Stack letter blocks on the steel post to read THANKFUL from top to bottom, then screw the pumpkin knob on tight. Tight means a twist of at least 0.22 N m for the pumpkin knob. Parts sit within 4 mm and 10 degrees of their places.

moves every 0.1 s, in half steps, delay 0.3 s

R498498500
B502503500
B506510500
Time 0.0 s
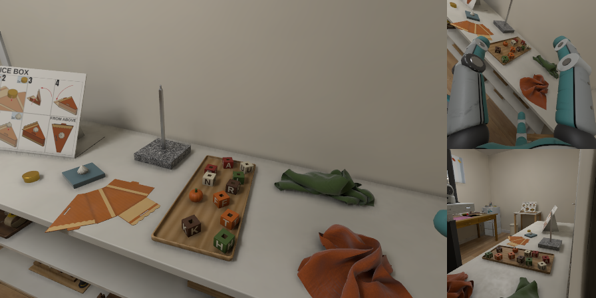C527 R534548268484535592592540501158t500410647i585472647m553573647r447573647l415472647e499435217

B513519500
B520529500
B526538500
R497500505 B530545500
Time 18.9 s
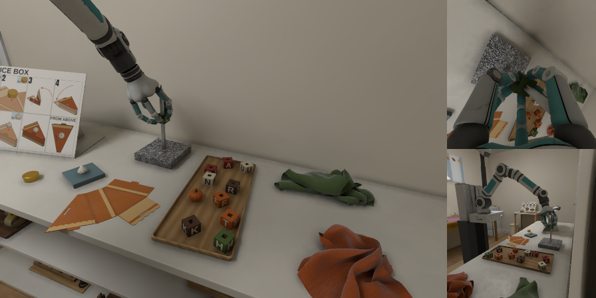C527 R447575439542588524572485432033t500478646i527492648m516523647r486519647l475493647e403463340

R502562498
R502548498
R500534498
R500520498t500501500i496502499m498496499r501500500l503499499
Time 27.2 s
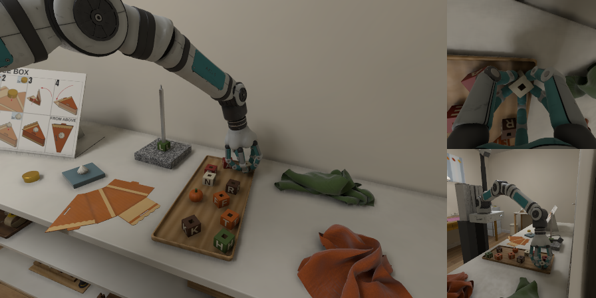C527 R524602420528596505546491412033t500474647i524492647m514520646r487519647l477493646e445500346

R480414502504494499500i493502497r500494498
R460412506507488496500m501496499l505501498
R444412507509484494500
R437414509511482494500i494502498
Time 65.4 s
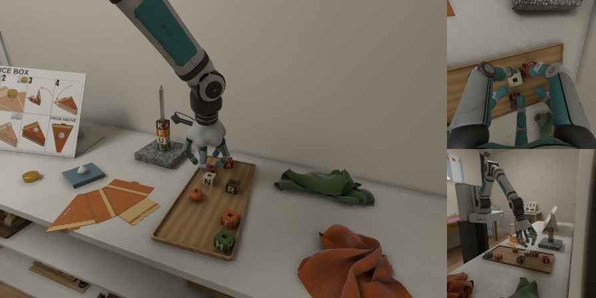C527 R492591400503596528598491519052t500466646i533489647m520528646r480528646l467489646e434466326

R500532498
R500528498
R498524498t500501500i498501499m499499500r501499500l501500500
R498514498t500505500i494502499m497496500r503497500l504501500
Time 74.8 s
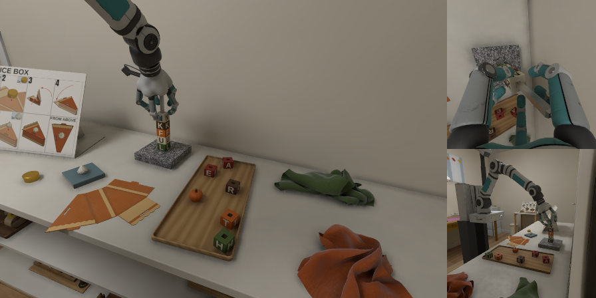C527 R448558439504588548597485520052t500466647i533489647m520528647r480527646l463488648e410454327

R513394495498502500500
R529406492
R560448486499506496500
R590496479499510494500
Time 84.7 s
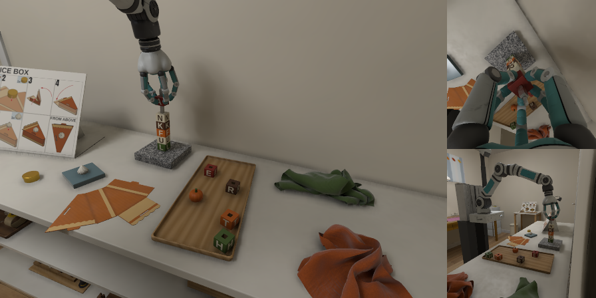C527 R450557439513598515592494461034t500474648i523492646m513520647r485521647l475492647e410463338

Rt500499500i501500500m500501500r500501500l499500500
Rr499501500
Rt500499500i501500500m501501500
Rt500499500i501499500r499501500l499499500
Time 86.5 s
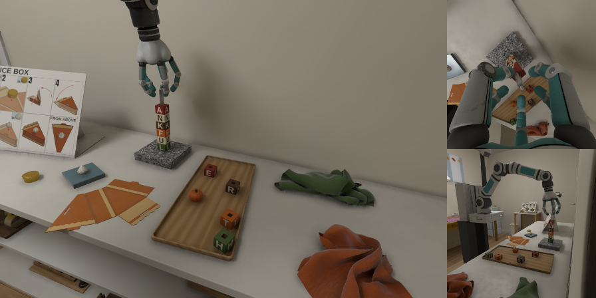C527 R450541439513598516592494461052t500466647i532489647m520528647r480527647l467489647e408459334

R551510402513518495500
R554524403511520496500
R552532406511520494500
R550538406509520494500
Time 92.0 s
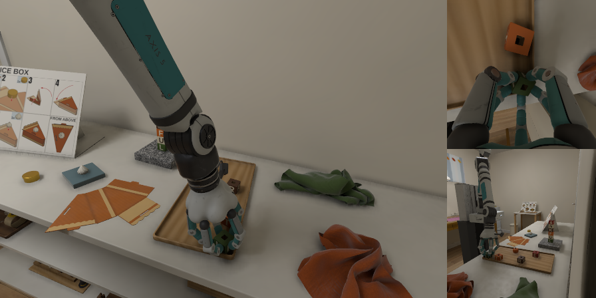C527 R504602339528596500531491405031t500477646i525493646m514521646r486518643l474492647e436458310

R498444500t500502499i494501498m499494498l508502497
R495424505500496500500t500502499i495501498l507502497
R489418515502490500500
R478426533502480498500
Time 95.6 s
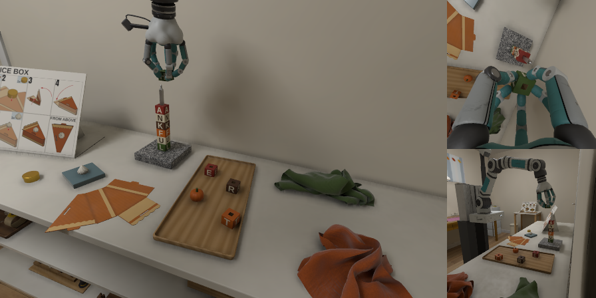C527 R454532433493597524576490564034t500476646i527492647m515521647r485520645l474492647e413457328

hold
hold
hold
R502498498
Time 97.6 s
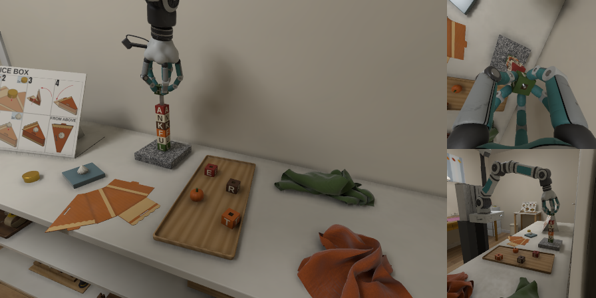C527 R450548438489597523576493565034t500476646i527492647m515521647r485520645l474493647e415461335

R500514498t500501500i499501499m499498499l502500499
Rt500499500i501500500m501500500l499500500
Rm501500500
Rt500499500i501500500m501501500r499501500l499500500
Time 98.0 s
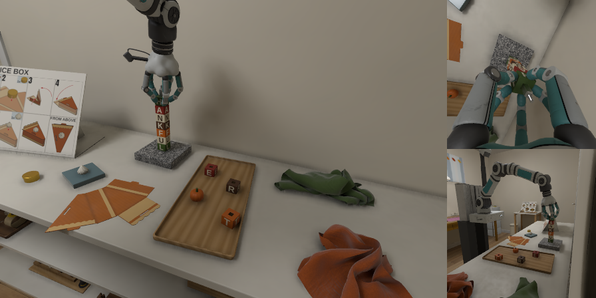C527 R450554438489597523576493565035t500476646i527492647m515522647r485520645l474493647e415463336

Rt500498500i501500500r499502500l499500500
Rt500497500i503499500m502502500r498503500l497499500
Rt500497500m502502500l497499500
Rt500496500r498502501
Ri500499500l499499500
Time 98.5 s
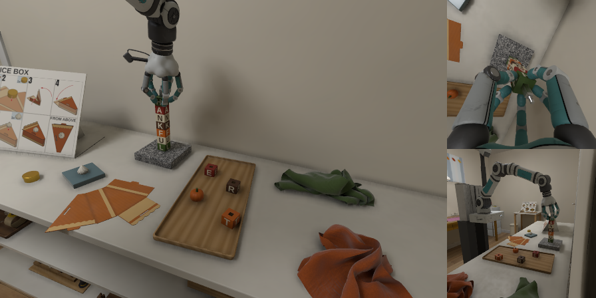C527 R450554438489597523576493565038t500474646i529492647m516523647r484521645l473493647e415463336

hold
R502492498t500498500i500499500m501501500r499502501l499499500
R502468498t500496500i502499500m502503500r497504501l497498500
R502440498
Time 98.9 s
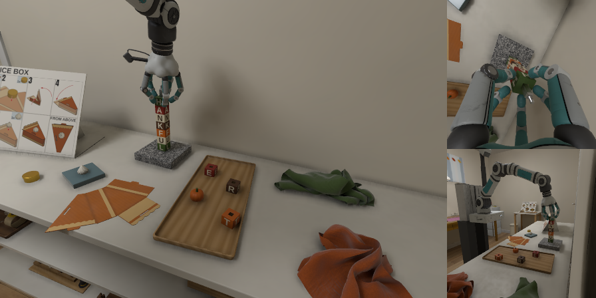C527 R450554438489597523576493565044t500470646i531491647m518525647r483524645l470491647e415463336

R499412496
R502402491500502500500
R517412474504510497500
R535440452505520495500
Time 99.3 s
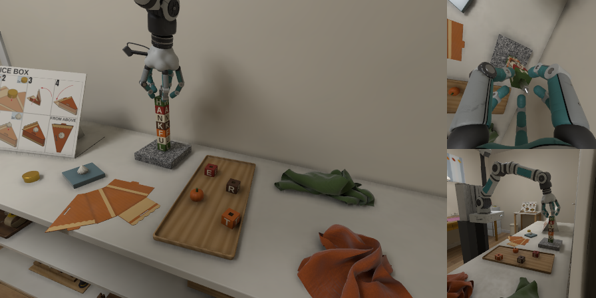C527 R450546438489597523576493565052t500466646i532490647m520527647r480527646l468490647e414460333

R547478431507528493500
R553510422509532492500
R555526419509534494500
R553528422509536496500
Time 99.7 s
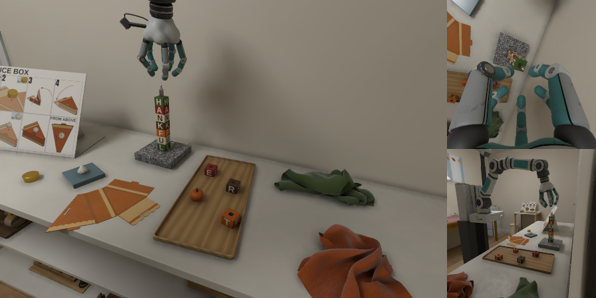C527 R455530432495596526582489557053t500465646i532490647m520528647r480528646l467489647e412453323

R550532426507536496500
R549534431505536497500
R546536435506536499500
R542536436506536501500
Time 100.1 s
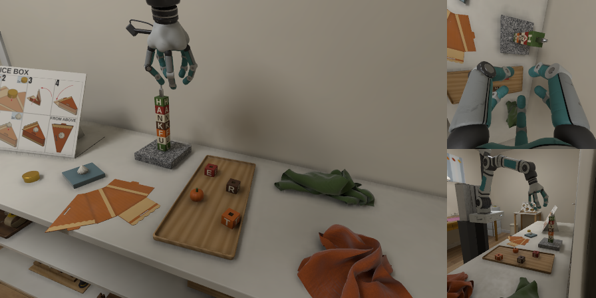C527 R466535415506594533593482533053t500465646i532490647m520528647r480528646l467489647e409447311

R540538439504536501500
R539540443504536501500
R540546445503536504500
R541550442503536504500
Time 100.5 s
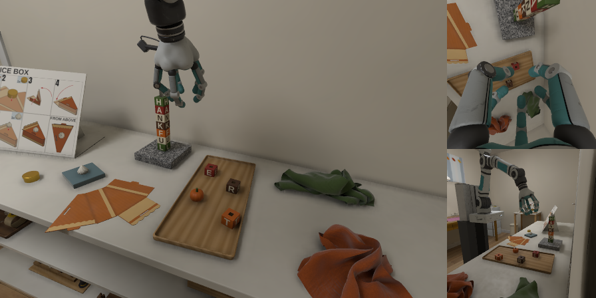C527 R476544401516593534598481506053t500465646i532490647m520528647r480528646l467489647e409445305

R543554440501536504500
R542558438501536506500
R544564436499536506500
R546568435499536506500
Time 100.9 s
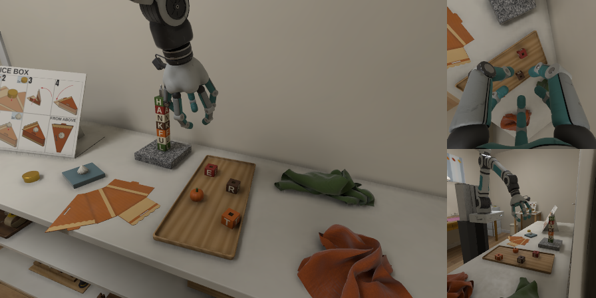C527 R485554389522592531596484479053t500465646i532490647m520528647r480528646l467489647e412445305

R546570435497536507500
R546572435497534507500
R544572438495532507500
R541568441495530505500
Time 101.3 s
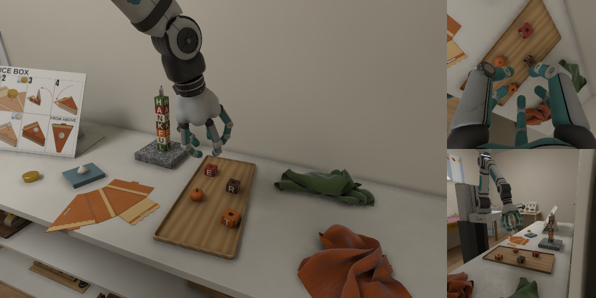C527 R495569375525594525588489454053t500465646i532490647m520528647r480528646l467489647e419448307

R533554452496526503500
R524538467496518503500
R512520481498508502500
hold
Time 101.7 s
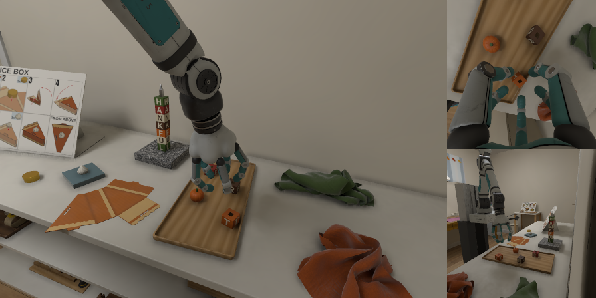C527 R504584362525595516575491435053t500465646i532490647m520528647r480528646l467489647e429454309

hold
hold
hold
hold
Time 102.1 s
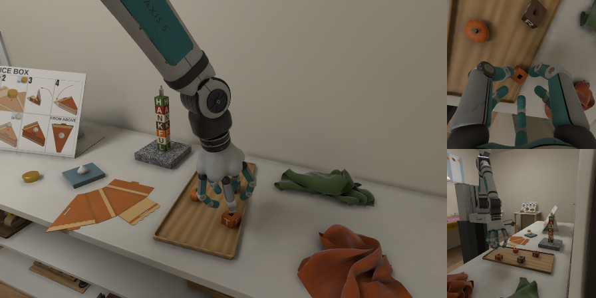C527 R506588359524596514572492431053t500465646i532490647m520528647r480528646l467489647e431455310

R498498498
R496498499
hold
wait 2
R509508494500508498500
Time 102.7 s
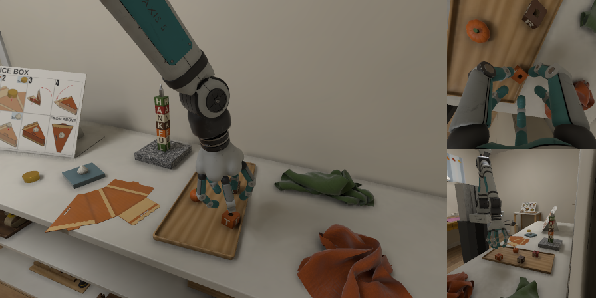C527 R506588359524596514572492431053t500465646i532490647m520528647r480528646l467489647e431455310

R517518492500514498500
R513530493500512500500
R505538497500506500500
R499542496
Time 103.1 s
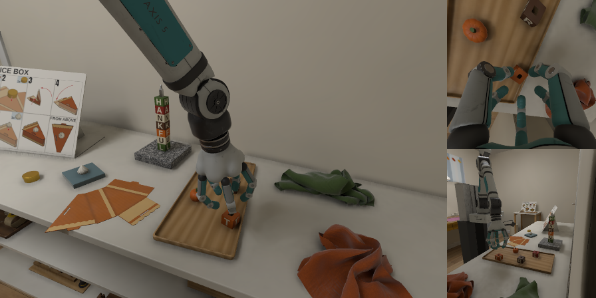C527 R507590358526596512568491427053t500465646i532490647m520528647r480528646l467489647e433456311

R500536498
R500530498
R498524498t500501500i497501500m499498500r501499500l503501500
R498514498t500505500i494502500m497495500r503496500l506502500
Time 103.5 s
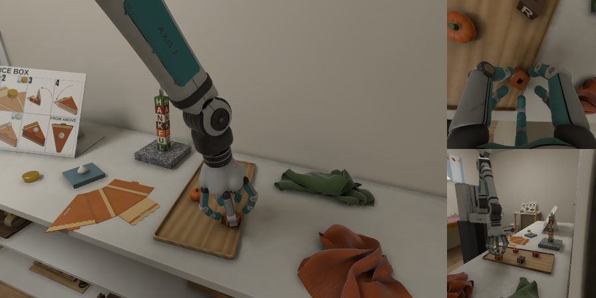C527 R508598358526596512566491425053t500465646i532490647m520528647r480528646l467489647e437461314

R498506498
Rt500505500i494502499m497495499r503496500l506502499
Rt500505500i494502499m496495499r503496500l506502499
Rt500505500i494502500m497496500r503496500l506502500
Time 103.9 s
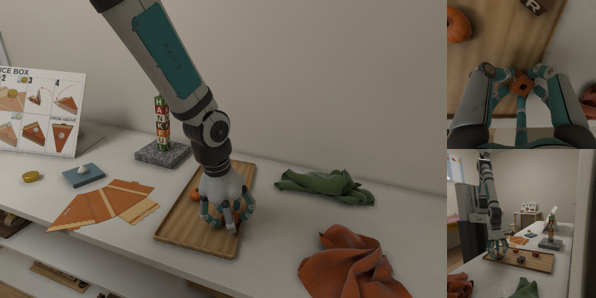C527 R508603358526596512566491425046t500469646i528491647m518524647r482525646l471491647e439463315

Rt500505500i499500500m497497500r501500500l501500500
Rt500505500i500500499m500501500r500501500
Rt500501500i497501499m499499500r501499500l503501499
Rt500503498i491503497m496494497r505494497l508502497
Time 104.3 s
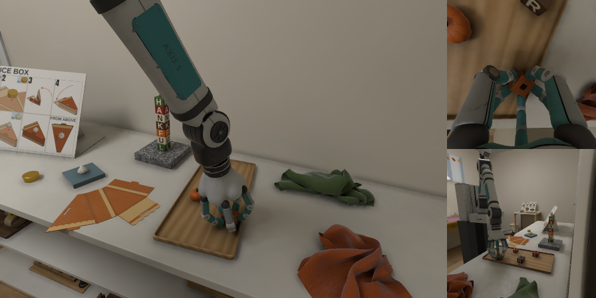C527 R508602358526596512566491425037t500475647i525492648m516521647r483523647l475492647e439462315

Rt500505497i487504495m493489495r508489495l512504495
Rt500508496i485505493m492488493r509488493l514504493
Rr508490495l514503494
Ri485506493r508493496l513502495
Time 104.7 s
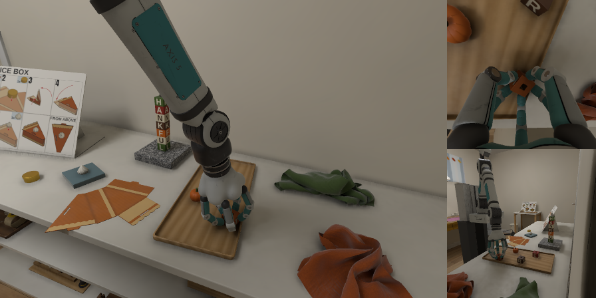C527 R508602358526596512566491425034t500476646i524492647m515520647r484521646l476493647e439463315

Ri486506493r508494496l512501495
R500494500t500507497i487505494m494491495r508495497l511500495
R500470500t500505497i489505495m495492496r507497497l510499496
R498440500t500504498i490504496m496493497r506498498l508499497
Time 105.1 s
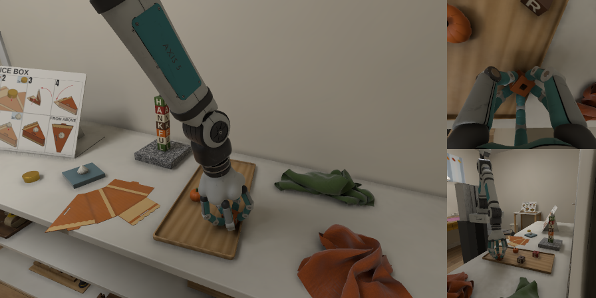C527 R508602357526596512566491426033t500476646i524492647m514520646r484519646l477494646e439462315

R493420504i491504496m496494497r506499498l507498497
R486414511502498498500t500504499i492504497r505500499l506498498
R472414530505494497500t500503499l506497498
R457418548507492496500m497495498r505500499
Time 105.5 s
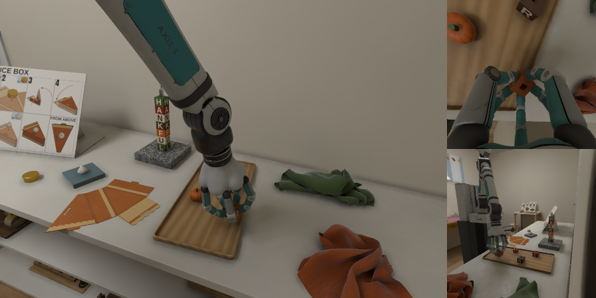C527 R508592358526596512566491425033t500476646i524492647m515520647r484519646l477494647e434457312

R449420558507492494500i492503497
R447422560507494494500l505498498
R447422560507494496500r504500499
R447424562507494496500
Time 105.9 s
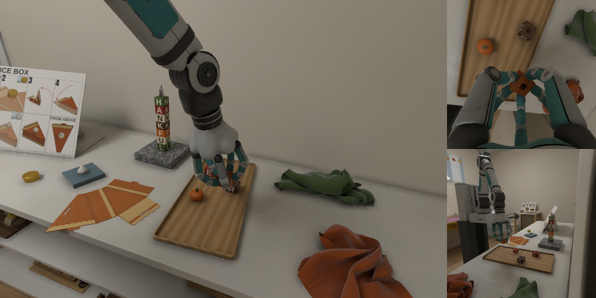C527 R500574368529594517569492428034t500476646i525492647m515520647r484520646l477493647e422450308

R447426562505494497500
R446428564506494499500i493503497
R444430565504494499500
R442434567502496502500l505498499
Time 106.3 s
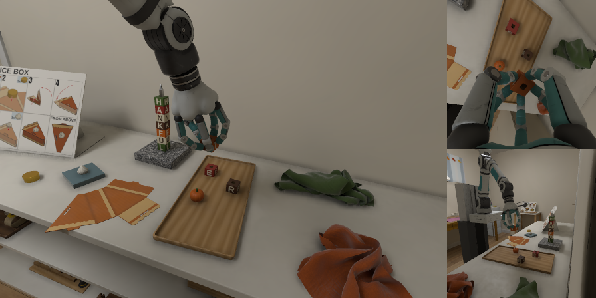C527 R489558382531592523572493431034t500476646i525492647m515520647r484520646l477493647e411445305

R441438569501498504500m497495498
R440446574499498504500
R438454576495496503500
R435460579493494504500
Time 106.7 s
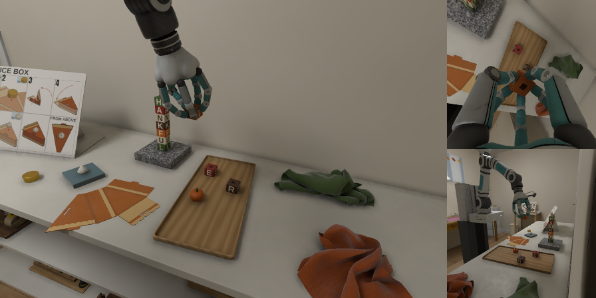C527 R477544397530592525574494433034t500476646i525492647m515520647r484520646l477493647e406444305

R433468581493494506500
R433474581491494506500
R435478579491494504500
R438482576491492504500
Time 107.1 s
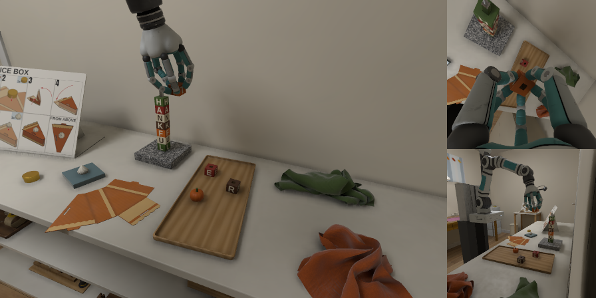C527 R463535414527594521576493436034t500476646i525492647m515520647r484520646l477493647e405447313

R449486561493494504500
R464492542495496503500
R480494521
hold
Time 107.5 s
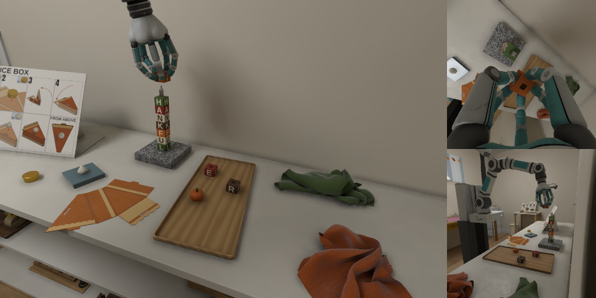C527 R450532431523596515579491440034t500476646i525492647m515520647r484520646l477493647e404453326

R502498498
hold
R502498498500498500500
hold
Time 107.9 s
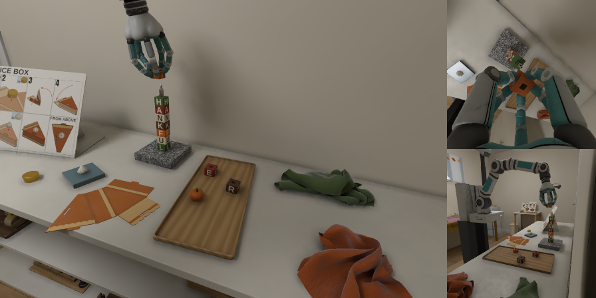C527 R447531434522596514580490441034t500476646i525492647m515520647r484520646l477493647e404454328

R504504507498500502500
R507514523497500505500
R508524529495498505500
R506528519
